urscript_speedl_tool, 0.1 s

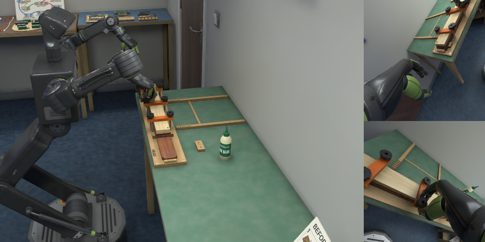R -171 814 1682, 0 100 0, 100 0 7, 24, tips 14 26 124, 24 66 126, 6 65 124, -10 43 56, -22 42 51. L -295 765 2106, 0 100 0, -92 0 40, 37, tips 15 -21 124, 23 -73 125, 6 -73 125, -10 -40 66, -22 -39 60. Base. Camera 916, 0 48 87, 100 0 0

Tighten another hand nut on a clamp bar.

speedl(in_tool([0.002, -0.004, 0.000, -0.02, -0.02, 2.16]), a=5) # right
rq_move(231) # right
set_thumb([0.012, 0.004, 0.001]) # right
set_index([-0.004, -0.010, -0.004]) # right
set_middle([0.000, 0.000, 0.000]) # right
set_ring([0.000, 0.000, 0.000]) # right
set_little([0.000, 0.000, 0.000]) # right
speedl(in_tool([0.000, 0.000, 0.000, 0.00, 0.00, 0.00]), a=5) # left
rq_move(157) # left
set_thumb([0.000, 0.000, 0.000]) # left
set_index([0.000, 0.000, 0.000]) # left
set_middle([0.000, 0.000, 0.000]) # left
set_ring([0.000, 0.000, 0.000]) # left
set_little([0.000, 0.000, 0.000]) # left
set_base([0.000, 0.000, 0.00])
